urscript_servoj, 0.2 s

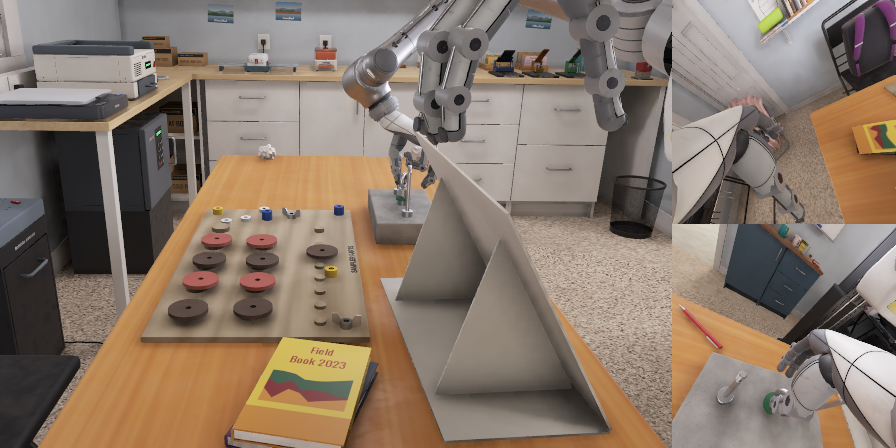R joints 61 100 -88 110 124 -82 -135, 345 -539 100, 0 1 -100, -84 54 0, 39, tips 14 23 134, 26 78 135, 7 79 135, -11 43 71. L joints 62 65 -31 120 65 -98 57, 638 284 388, 0 0 -100, -100 0 0, 104, tips 9 10 133, 25 -112 135, 6 -113 135, -11 -113 131. Torso joints 652. Base. Camera 864 626 453, -27 -90 -34, -96 28 2
servoj([1.0638, 1.7379, -1.5364, 1.9253, 2.1594, -1.4380, -2.3597]) # right
rq_move(159) # right
set_thumb([0.014, 0.023, 0.134]) # right
set_index([0.026, 0.078, 0.135]) # right
set_middle([0.007, 0.079, 0.135]) # right
set_ring([-0.011, 0.043, 0.071]) # right
servoj([1.0802, 1.1263, -0.5327, 2.0890, 1.1406, -1.7160, 0.9960]) # left
rq_move(0) # left
set_thumb([0.009, 0.010, 0.133]) # left
set_index([0.025, -0.112, 0.135]) # left
set_middle([0.006, -0.113, 0.135]) # left
set_ring([-0.011, -0.113, 0.131]) # left
set_torso([0.652])
set_base([0.000, 0.000, 0.0000])

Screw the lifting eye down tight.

servoj([1.0541, 1.7537, -1.5389, 1.9718, 2.1130, -1.4567, -2.4000]) # right
rq_move(158) # right
set_thumb([0.014, 0.022, 0.134]) # right
set_base([0.000, 0.000, -0.0003])
